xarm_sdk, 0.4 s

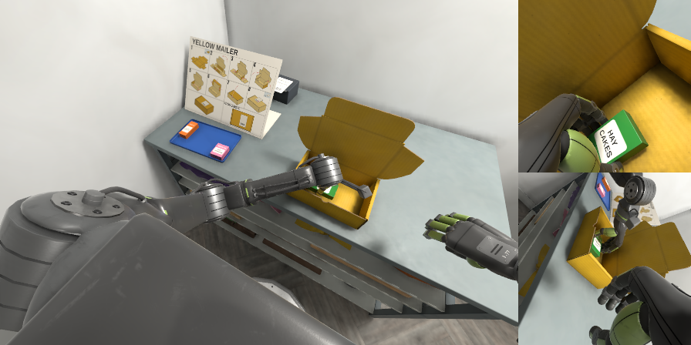R 418 -266 132, 45 -2 -89, 25 96 11, 30, tips 14 24 124, 21 69 125, 4 69 125, -13 70 122, -27 72 109. L 511 22 23, 0 4 -100, -100 4 0, 50, tips 15 -14 124, 21 -78 125, 4 -79 125, -12 -78 122, -27 -91 109. Base. Head 29 54. Camera 86 34 607, 51 29 -81, 49 -87 0
right.set_servo_cartesian([417.6, -266.0, 132.0, 173.0, 26.0, 162.2])
right.set_gripper_position(268)
right.move_thumb(14.5, 23.9, 124.2)
right.move_index(21.1, 69.4, 125.1)
right.move_middle(4.1, 69.2, 125.4)
right.move_ring(-12.8, 70.2, 121.6)
right.move_little(-27.2, 71.9, 109.0)
left.set_servo_cartesian([511.2, 22.5, 22.8, 179.8, 2.5, -92.2])
left.set_gripper_position(440)
left.move_thumb(15.0, -13.9, 124.4)
left.move_index(21.0, -78.4, 125.5)
left.move_middle(4.0, -78.8, 124.9)
left.move_ring(-12.2, -78.2, 121.8)
left.move_little(-27.2, -90.6, 108.7)
base.move(0.0, 0.0, 0.0)
head.move(29.3, 54.2)

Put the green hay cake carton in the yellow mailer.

right.set_servo_cartesian([417.6, -265.9, 131.9, 173.1, 26.0, 162.3])
right.set_gripper_position(266)
right.move_thumb(14.4, 24.3, 124.2)
right.move_little(-27.1, 72.0, 108.9)
left.set_servo_cartesian([511.3, 23.5, 21.8, 179.7, 2.6, -92.2])
left.set_gripper_position(592)
left.move_thumb(15.0, -5.2, 124.5)
left.move_index(21.0, -88.2, 125.6)
left.move_middle(4.0, -87.9, 125.0)
left.move_ring(-12.1, -87.9, 121.9)
left.move_little(-27.2, -95.7, 106.7)
head.move(29.2, 54.2)
